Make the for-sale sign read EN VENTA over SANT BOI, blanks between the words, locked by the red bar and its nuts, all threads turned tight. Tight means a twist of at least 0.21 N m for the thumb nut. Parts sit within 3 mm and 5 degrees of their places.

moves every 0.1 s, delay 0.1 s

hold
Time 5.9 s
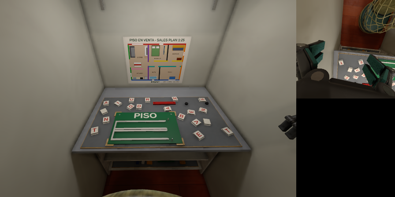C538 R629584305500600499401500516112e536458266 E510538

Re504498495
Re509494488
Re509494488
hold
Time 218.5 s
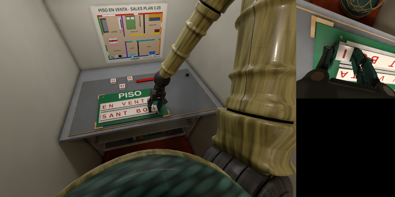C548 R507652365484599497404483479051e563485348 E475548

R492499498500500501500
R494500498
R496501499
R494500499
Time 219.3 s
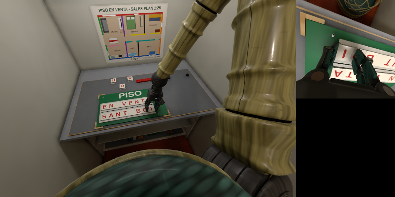C548 R503652364483598497404482479051e560485349 E475548

R499495500
R499489500500500499500
R500484502500501498500
R499483506500504496493
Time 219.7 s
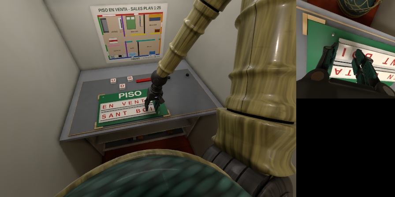C548 R503648365484599497403484479051e562483347 E475548

R497485518501510494500
R495491529501517492500e472492495
R493495542500524491500e467500502
R492499551500529492500e466506508
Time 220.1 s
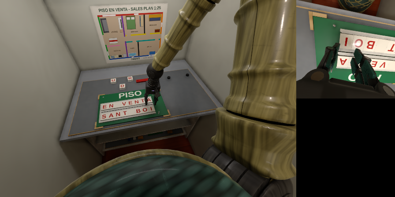C548 R501643377495600500400495503044e553480345 E475548

R491500556500532494500e472511513
R491500557500533497500e478514515
R491499558500534499500e481515515
R491499558501534500500e481517515
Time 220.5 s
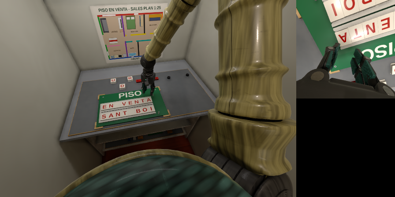C548 R498644401500600499413501550044e543486351 E475548

R490500557501533500500e480518515
R490500557502533500500e478520515
R490501556502532500500e476521515
R491502554501531500500
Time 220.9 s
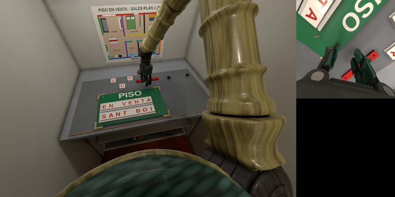C548 R493644425500600499448501585044e534494358 E475548

R492504545501526500500
R494505535501520500500
R497504521501512500500
R499502510502506500500
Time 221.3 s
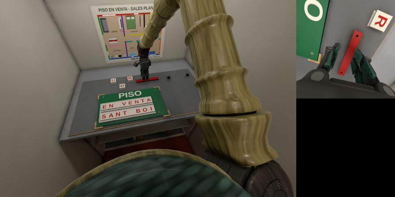C548 R491646441501600499476501597044e527503363 E475548

R500501503
hold
R499500499500500501500
hold
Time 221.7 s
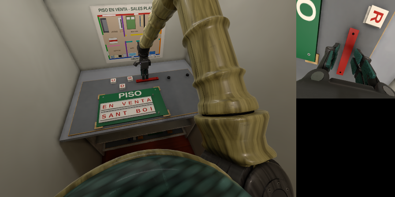C548 R491646442500600500478500598044e526503363 E475548

R500499500500500500500
R501500500
R502501501
R503504503
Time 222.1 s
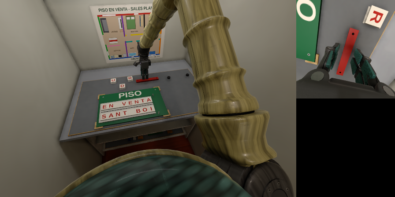C548 R491646442500600500478500598044e526503363 E475548

R505507505
R505510505
R504512504
R502512502
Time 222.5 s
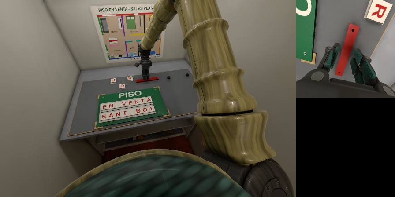C548 R493650444500600500478500598044e527507365 E475548

R501512501
R500511500e501508505
R500508500
R500505500
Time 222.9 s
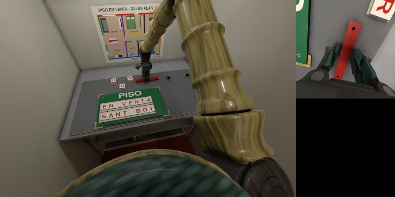C548 R493655445500600500478500598044e527510367 E475548

hold
R499500499500500500480
hold
hold
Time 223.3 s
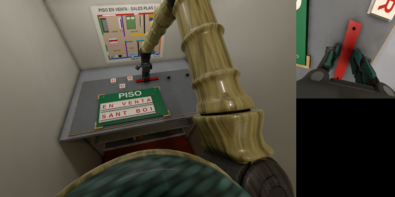C548 R493656445500600500478500598029e527510367 E475548

hold
R500499500
R500494500500500500493
R500488499500499500504
R501480496500498500500
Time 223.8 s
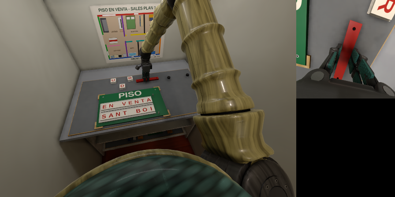C548 R493654444500600500478500598030e527509366 E475548

R502475491500495500500
R504475480500488500500
R508479468500480499500e521472484
R512486455500472499500
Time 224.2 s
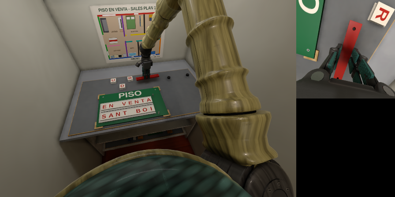C548 R495645439500600500465500594030e533499361 E475548

R515494445499466500500
R516499439499462500500
R516500437499460500500e533480483
R515500437499460499500e533482483
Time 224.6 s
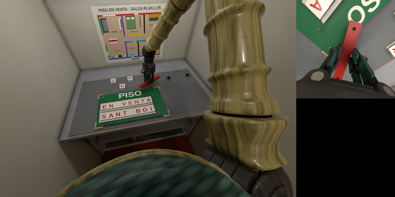C548 R501642415500600501423499564030e546488353 E475548

R516500437499460499500
R516502438498461499500
R515503441498463499500
R513504451499469500500e515492490
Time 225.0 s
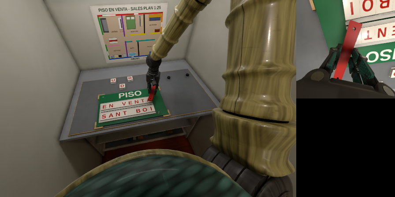C548 R508643388500600501401500510030e555481345 E475548

R510505462499476500500e511495494
R506505477499485499500e505499498
R502503489499493499500e501500499
R500501496e501500500
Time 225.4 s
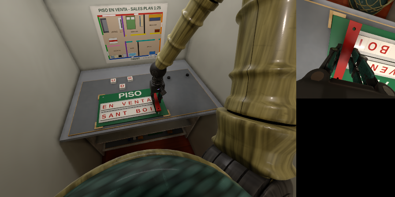C548 R512644374500600500402500479030e558479344 E475548

R500500498500499500500e501500500
hold
hold
hold
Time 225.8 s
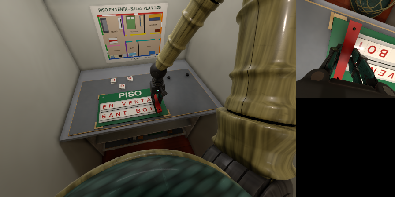C548 R512645374500600500402500478030e558479344 E475548

R500502499
R500504499
R500505499
R500505499
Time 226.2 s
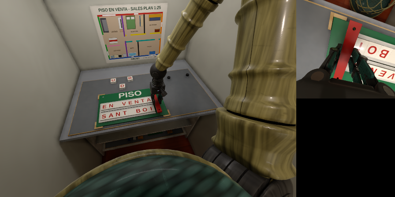C548 R512646373500600500402500478030e556480344 E475548

R500505499
R500505500
R499504500
R499504500
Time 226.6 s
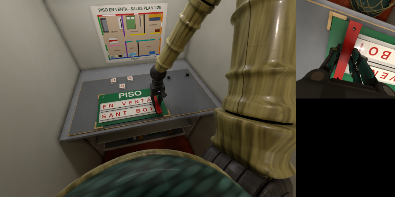C548 R512648373500600500402500478030e554481346 E475548

R500505500
R500505500
R500505500
R500505499500501500512
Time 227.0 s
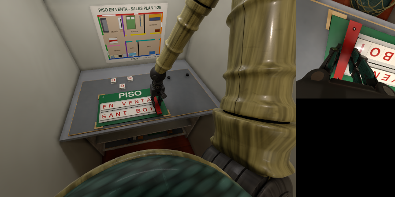C548 R512650373500600500402500478030e552482347 E475548

hold
hold
hold
hold
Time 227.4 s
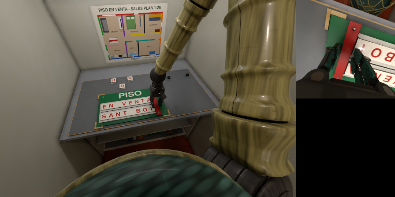C548 R512652373500600500402500479042e551482347 E475548

hold
R499495500
R500489500
R501484502
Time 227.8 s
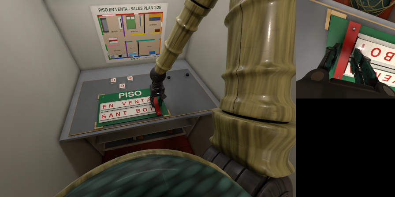C548 R512649373500600500402500479042e553481346 E475548

R503483506500500500503
R507486517500501500500e527500498
R511492528500503500500e531508504
R516497541500504500500
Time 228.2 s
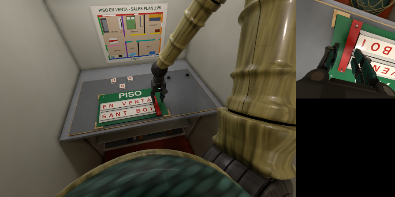C548 R515644381500600500402500481045e564481345 E475548

R520499549500505500500
R522499554500505500500
R523500555501505500500e527522514
R523500556501506500500
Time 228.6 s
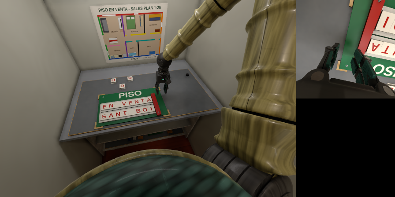C548 R524643403500600500401500488045e577490351 E475548

R523499556501506500500
R522499556501505500500
R521499555501505500500e512525515
R521501554501505500500e509526516
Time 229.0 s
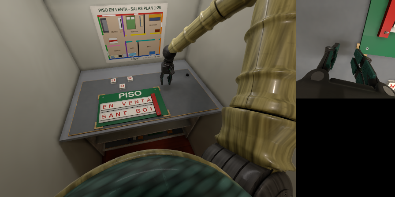C548 R534643427500600500400500496045e584501357 E475548

R521503552501505500500e504526516
R517504544501504500500e501523515
R512504534501503499500e499519512
R507503520501502499500e498511508
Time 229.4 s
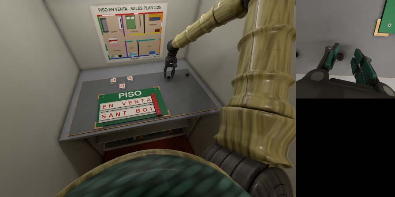C548 R542645446500600499400500503045e585511363 E475548

R503502509501501500500
R500500503
hold
hold
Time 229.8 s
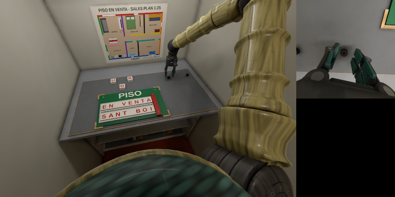C548 R543646449500600500400500504045e585513364 E475548

hold
hold
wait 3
R500501501
R501504503
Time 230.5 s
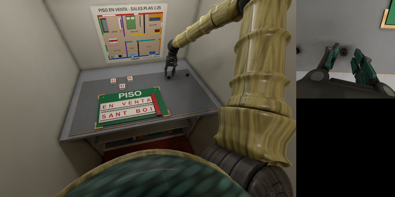C548 R543646449500600500400500504045e585513364 E475548

R501507505
R501509506
R501511504
R500512502
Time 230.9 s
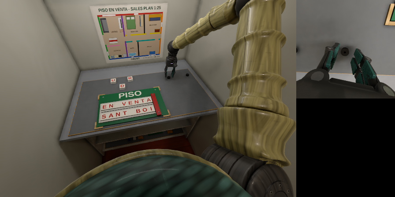C548 R544650451500600500400500504045e584516366 E475548

R500511501
R500510500
R499508500
R499505500
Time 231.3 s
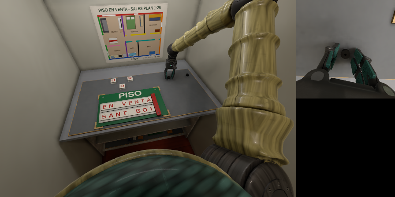C548 R544655452500600500400500504045e583519368 E475548

hold
R500500499500500500474
hold
hold
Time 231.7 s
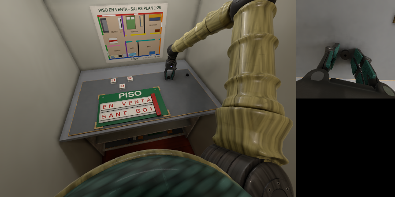C548 R544656452500600500400500504031e583519368 E475548

R499499500
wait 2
R500498499
R500494499
R499488499
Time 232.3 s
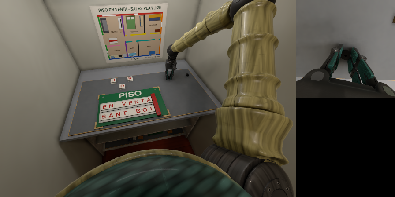C548 R544655452500600500400500504025e583519368 E475548

R498480497
R496475493e504485490
R490475484500498500500e503481488
R483479475500496499500e500478487
